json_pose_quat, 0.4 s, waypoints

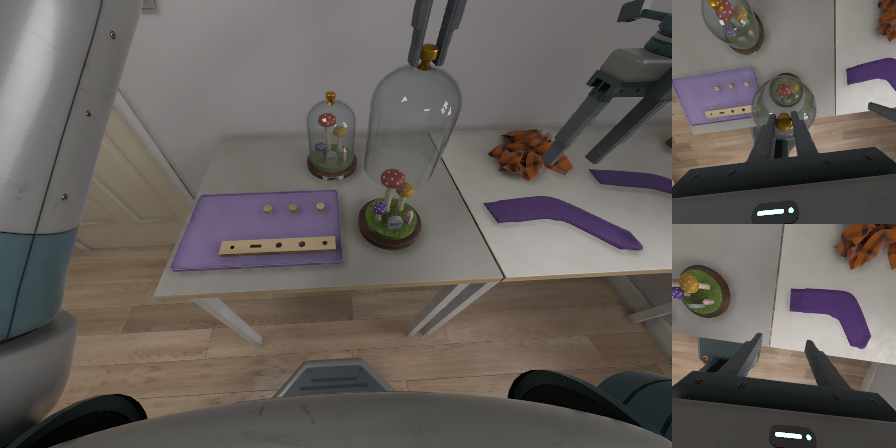R 484 -478 259, 0 1 -100, 1 -100 -1, 80. L 539 -164 411, -1 0 -100, 1 -100 0, 27. Base. Head -3 52. Camera 129 -8 536, 61 -3 -79, -5 -100 0
{"right": {"position": [0.484, -0.478, 0.259], "rotation": [0.006, -1.000, -0.004, 0.000], "gripper": 0.080}, "left": {"position": [0.539, -0.164, 0.411], "rotation": [0.001, -1.000, -0.003, 0.003], "gripper": 0.027}, "base": [0.000, 0.000, 0.000], "head": [-0.048, 0.909]}

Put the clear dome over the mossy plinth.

{"right": {"position": [0.485, -0.478, 0.258], "rotation": [0.003, -1.000, -0.004, 0.000]}, "left": {"position": [0.534, -0.178, 0.399], "rotation": [-0.001, -1.000, -0.003, 0.003], "gripper": 0.000}}
